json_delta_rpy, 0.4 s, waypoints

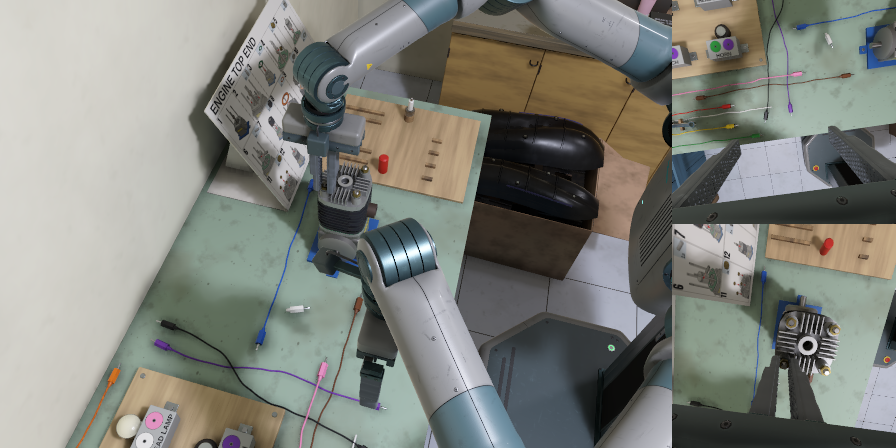R 687 59 1042, 0 0 -100, -100 -2 0, 14. L 505 376 1100, 0 0 -100, 1 -100 0, 128. Base. Camera 467 737 1924, 16 -55 -82, -96 -29 0

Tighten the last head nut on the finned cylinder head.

{"right": {"position": {"x": -0.4, "y": -0.3, "z": 1.0}, "rotation": {"roll": -0.2, "pitch": 0.1, "yaw": -17.5}, "grip": 0.00}, "left": {"position": {"x": 0.0, "y": -0.2, "z": 0.1}}}
